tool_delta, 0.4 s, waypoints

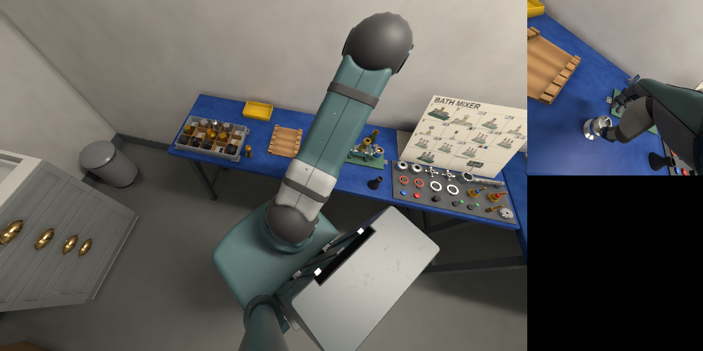R 261 759 501, 0 100 0, 51 0 86, 42, tips 15 18 124, 21 76 125, 4 75 126. Base. Head -38 62. Camera 856, 0 88 47, 100 0 0

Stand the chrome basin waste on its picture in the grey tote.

R495500534500500501501t500500500i499500500m500500500 B500500500 E499500
